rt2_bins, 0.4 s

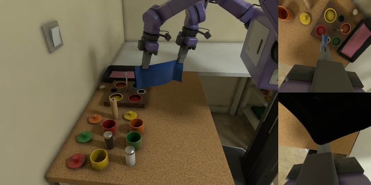R 431 24 192, 19 -1 -98, 51 -85 10, 2. L 583 115 191, 19 -1 -98, 51 -85 11, 2. Base. Camera 412 843 532, 23 -81 -55, -97 -25 -3

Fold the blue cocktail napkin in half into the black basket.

0 128 128 128 128 128 128 250 128 127 128 128 128 128 250 138 127 81
